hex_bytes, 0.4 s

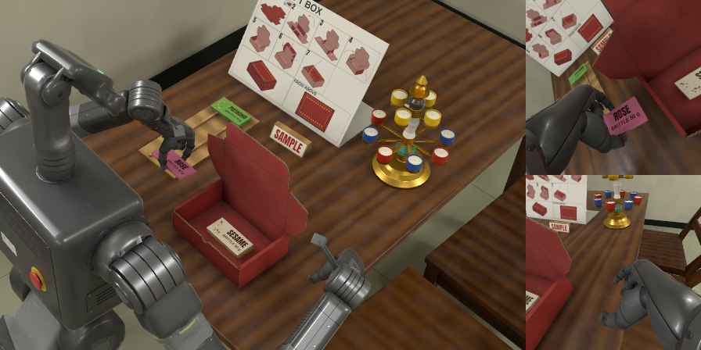R 197 1395 1069, -44 81 39, 71 4 71, 38, tips 16 10 124, 15 84 125, 7 44 74, -10 41 66, -22 39 60. L -147 1351 1344, -15 98 -14, -71 -21 -67, 30, tips 15 -15 124, 15 -75 125, 6 -45 63, -10 -42 56, -22 -42 51. Base. Camera 1468, 3 72 69, 100 -5 0

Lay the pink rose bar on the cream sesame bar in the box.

7F68027FD80080080098D800800800800800800800800800800800800800800800D7581C83B8F57FD808D9D800800800800800800800800800800800800800800800800800800
